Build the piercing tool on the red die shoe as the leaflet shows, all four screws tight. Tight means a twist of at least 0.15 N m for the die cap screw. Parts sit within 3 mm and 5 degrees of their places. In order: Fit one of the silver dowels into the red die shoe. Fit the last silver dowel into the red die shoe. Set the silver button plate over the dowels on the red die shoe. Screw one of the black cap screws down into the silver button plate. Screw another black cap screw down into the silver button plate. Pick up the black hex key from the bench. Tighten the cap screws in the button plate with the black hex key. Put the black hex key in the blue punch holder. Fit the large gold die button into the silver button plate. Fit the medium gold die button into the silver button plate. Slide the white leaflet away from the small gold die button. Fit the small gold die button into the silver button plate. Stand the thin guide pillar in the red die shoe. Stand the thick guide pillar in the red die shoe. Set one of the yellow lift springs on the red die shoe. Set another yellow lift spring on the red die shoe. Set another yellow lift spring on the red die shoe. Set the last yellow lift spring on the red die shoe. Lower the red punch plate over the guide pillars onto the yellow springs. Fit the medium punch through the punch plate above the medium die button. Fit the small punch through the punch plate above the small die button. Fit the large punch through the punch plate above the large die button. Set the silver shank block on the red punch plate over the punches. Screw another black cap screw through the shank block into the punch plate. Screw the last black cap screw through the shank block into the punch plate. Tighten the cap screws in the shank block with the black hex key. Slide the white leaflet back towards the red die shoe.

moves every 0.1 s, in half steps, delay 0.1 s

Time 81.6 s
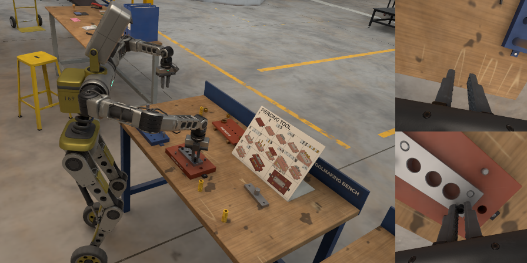C531 R522751593501600501598499478012e471673546 L472718729500600500418500443022e407667761

R500502502500610500500
R500502502500610498500e501490504
R500502502500610498500
R500502500500610498500
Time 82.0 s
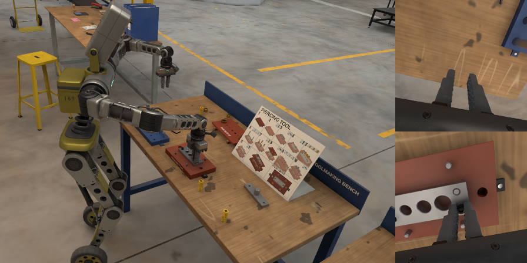C531 R522751593501600500548499412012e471672546 L472718729500600500418500443022e407667761

R500502500500610500500
R500502500500610500500
R500502502500610500500e503490509
R500502502500610500500
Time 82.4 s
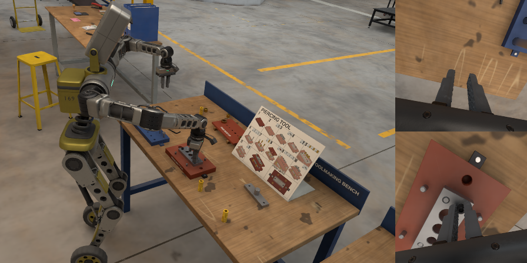C531 R522751593501600498466499406012e471671547 L472718729500600500418500443022e407667761

R500502502500610500500
R500502500500610500500
R500502500500610500500
R500502502500606500500
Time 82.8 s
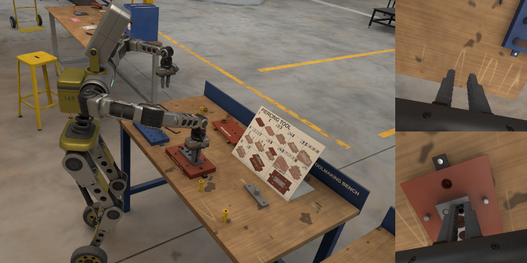C531 R522751593500600498407499462012e472670549 L472718729500600500418500443022e407667761

R500502502500590500500
R500502502500566500500
R500502502500536500500
hold
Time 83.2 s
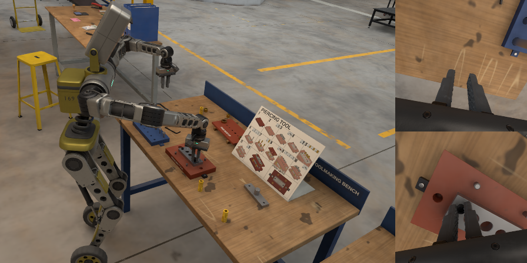C531 R522751593498600498404499529012e472669549 L472718729500600500418500443022e407667761

hold
R500500500500500500500
hold
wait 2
R500502500500472500510
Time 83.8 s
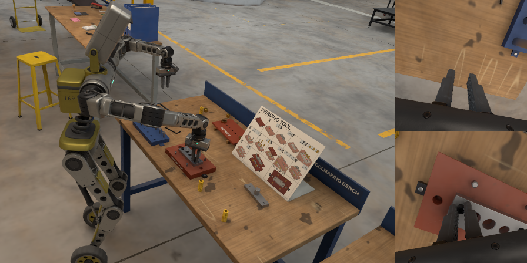C531 R522751593498600498406499534012e472669549 L472718729500600500418500443022e407667761

R500502500500444500500
R500502500500418500500
R500500500500398500500
R500500500500390500500
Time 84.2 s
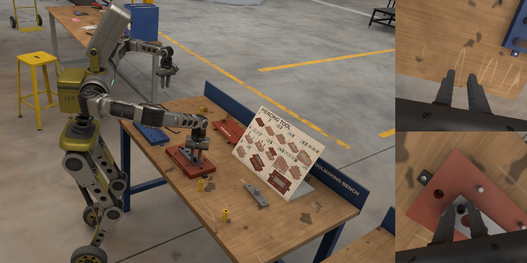C531 R522751593499600498400499496022e472670549 L472718729500600500418500443022e407667761

R500500500500388500500
R502500498500388500500
R500500498500390502500e498498498
R500500500500390500500
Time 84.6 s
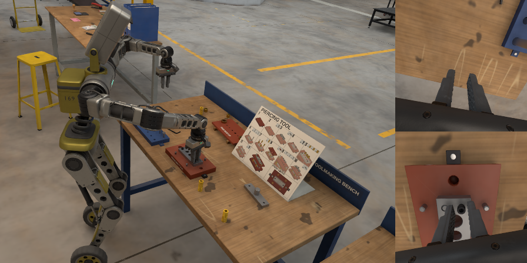C531 R522751593501600498437499422022e472672547 L472718729500600500418500443022e407667761

R502500502500388500500
R500500500500388500500
R500500500500388500500
R500500500500388500500
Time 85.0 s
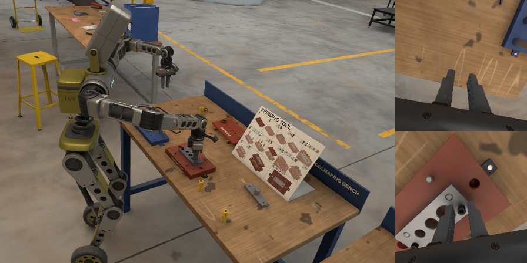C531 R522751593502600499517499402022e471672546 L472718729500600500418500443022e407667761

R500500502500388502500
R500500500500388502500
R500500500500388500500e500498500
R500500500500390500500
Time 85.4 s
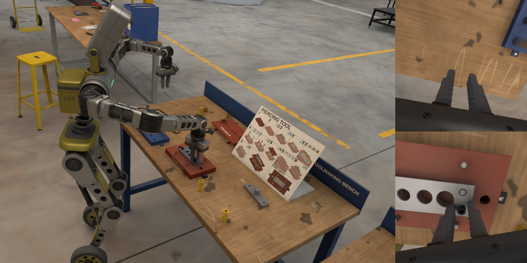C531 R522751593501600501586499449022e471674546 L472718729500600500418500443022e407667761

R500500502500390500500
R500500500500388500500
R500500500500388500500
R500502500500388502500
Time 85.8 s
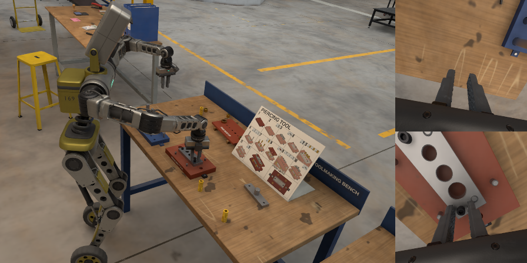C531 R522751593500600501595499531022e471675545 L472718729500600500418500443022e407667761

R500500500500388502500
R500500500500388500500
R498500500500392500500e502498502
R498500500500410500500
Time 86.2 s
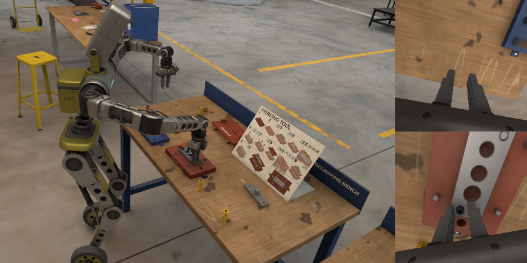C531 R522751593499600501539500592022e471676546 L472718729500600500418500443022e407667761

R500500500500438500479
R500500500500490500500
R500500500500540500500
R500500502500580500500
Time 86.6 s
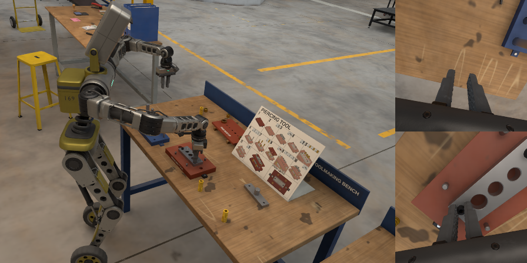C531 R521751593499600500497500600012e471676546 L472718729500600500418500443022e407667761

R500500502500602500500
R502500502502610500500e500494498
R502500502500612498500
R502500502500612498500
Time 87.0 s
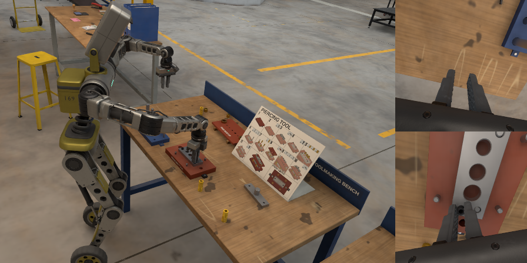C531 R521751593499600501563500578012e471676546 L472718729500600500418500443022e407667761

R502500502500612498500
R502500502500612500500
R502500500502612498500e502492502
R502500500500612498500
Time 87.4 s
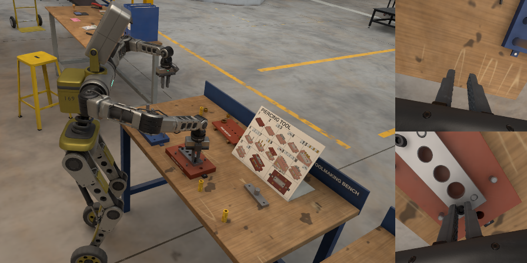C531 R522751593500600501600500503012e471675546 L472718729500600500418500443022e407667761

R500500500500612498500
R500500500500612498500
R500500500500610500500
R500500500500610500500e503492507
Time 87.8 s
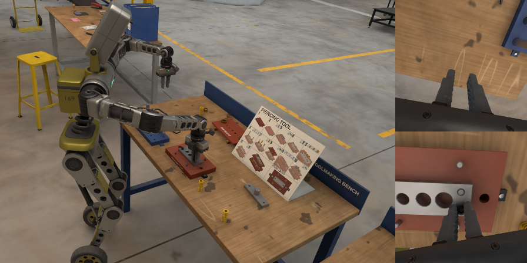C531 R522751593502600500568499426012e471674546 L472718729500600500418500443022e407667761

R500500500500612500500
R500500500500612500500
R500500500500612500500
R500500500500612500500
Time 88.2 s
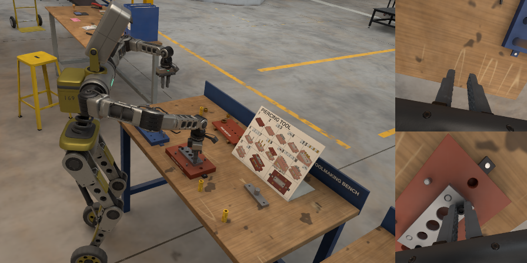C531 R522752593501600499489499401012e471672547 L472718729500600500418500443022e407667761

R500500502498612500500e503492509
R500500502498612500500
R500500502500612498500
R500500502500612498500
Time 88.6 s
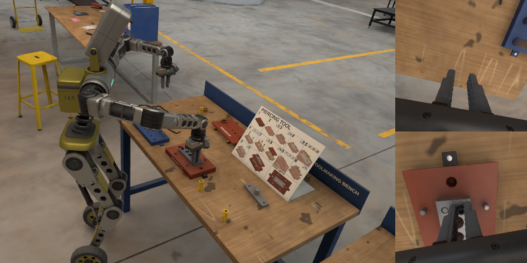C531 R522752593500600498418499443012e472671548 L472718729500600500418500443022e407667761

R500500502500608500500e503490509
R500500502500590500500
R500500502500566498500
R500500502502536500500
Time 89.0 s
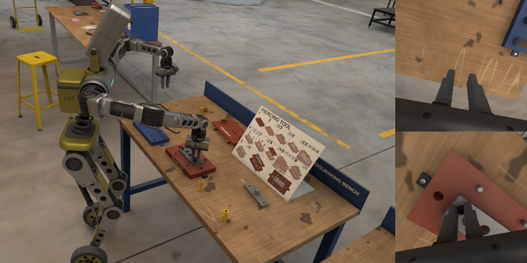C531 R522752593499600498402499518012e472670549 L472718729500600500418500443022e407667761

R500500502502512500500
hold
hold
R500500502500474500510
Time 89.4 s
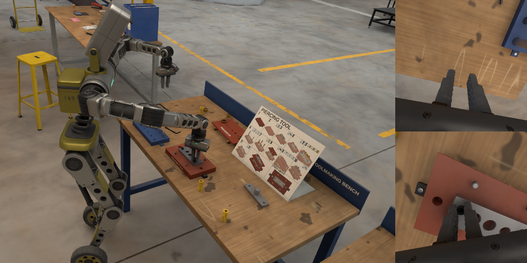C531 R522752593498600498406499534012e472670549 L472718729500600500418500443022e407667761

R500500502500444500500
R500500500500416500500
R500500498500398500500
R500500498500390500500
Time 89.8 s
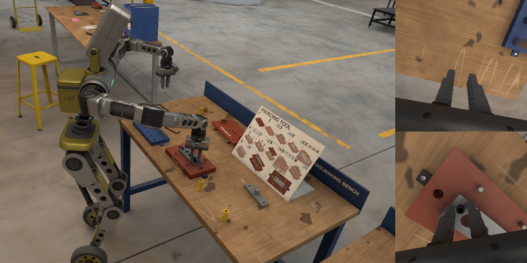C531 R522752593499600498400499496022e472670549 L472718729500600500418500443022e407667761

R500500500500388500500
R500500500500388502500
R500500500500390502500
R502500500500390500500e498498498
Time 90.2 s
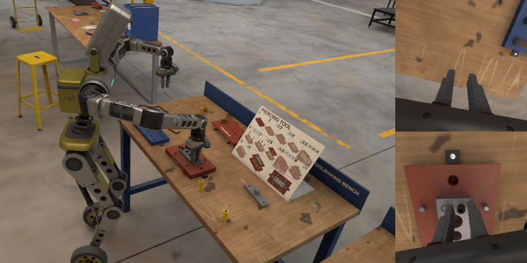C531 R521752593500600498437499422022e472672548 L472718729500600500418500443022e407667761

R502500500500388500500
R502500500500388500500
R500500500500388500500
R498500500500388500500
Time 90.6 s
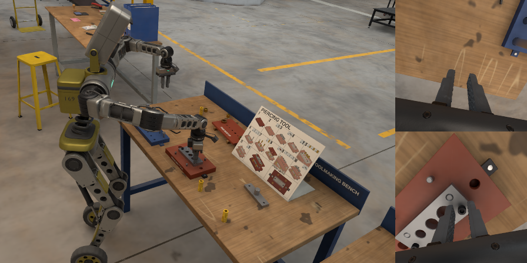C531 R522752593502600499517499401022e471673547 L472718729500600500418500443022e407667761

R500500500500388500500
R500500500500388502500
R500500500500388502500e500502500
R500500502500388500500
